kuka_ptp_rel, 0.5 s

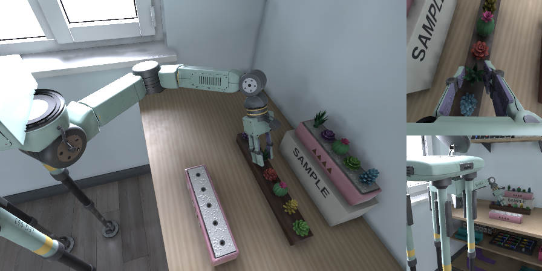R joints -47 85 77 92 77 77 36, 798 -105 835, 10 -52 -85, -98 -19 0, 38. Torso joints 575. Base. Camera 447 -439 1423, 24 61 -75, 95 -32 4

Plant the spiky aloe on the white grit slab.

PTP_REL {A1 -1.51, A2 4.57, A3 -4.61, A4 3.20, A5 -4.27, A6 3.39, A7 -4.09}
GRIP(30.6)
